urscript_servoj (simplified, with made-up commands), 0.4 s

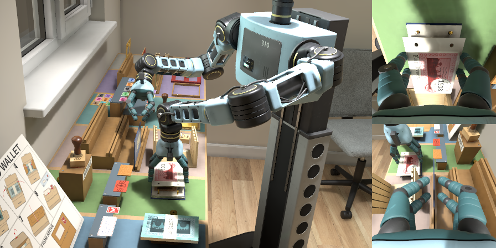R joints -19 40 15 118 87 -69 34, 421 -242 153, 39 71 -59, 87 -49 0, 15, tips 19 -15 131, 19 15 131, -19 16 131, -19 -15 131. L joints 79 13 -109 88 79 -68 -127, 419 1 43, 0 0 -100, 90 -43 0, 97, tips 19 56 132, 19 -57 133, -19 -58 133, -19 56 133. Torso joints 713. Base. Camera 959 1081 795, -44 -79 -42, -89 46 6
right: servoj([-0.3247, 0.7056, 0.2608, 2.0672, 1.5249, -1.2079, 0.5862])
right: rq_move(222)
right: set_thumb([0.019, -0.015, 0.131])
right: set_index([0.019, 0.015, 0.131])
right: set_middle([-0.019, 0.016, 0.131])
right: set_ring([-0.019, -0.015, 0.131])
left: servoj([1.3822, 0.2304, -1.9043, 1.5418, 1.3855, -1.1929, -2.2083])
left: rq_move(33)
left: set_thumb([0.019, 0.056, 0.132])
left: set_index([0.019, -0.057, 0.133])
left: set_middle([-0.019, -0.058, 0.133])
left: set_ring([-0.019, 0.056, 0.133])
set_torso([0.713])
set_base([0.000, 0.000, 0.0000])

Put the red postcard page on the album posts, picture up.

right: servoj([-0.3238, 0.6986, 0.2483, 2.0522, 1.5196, -1.1998, 0.5698])
right: set_index([0.019, 0.016, 0.131])
right: set_middle([-0.019, 0.015, 0.131])
right: set_ring([-0.019, -0.015, 0.130])
left: servoj([1.3803, 0.2415, -1.9069, 1.5473, 1.3796, -1.1859, -2.2111])
left: rq_move(66)
left: set_thumb([0.019, 0.050, 0.134])
left: set_index([0.019, -0.042, 0.136])
left: set_middle([-0.019, -0.043, 0.136])
left: set_ring([-0.019, 0.042, 0.135])
set_base([0.000, 0.000, 0.0004])
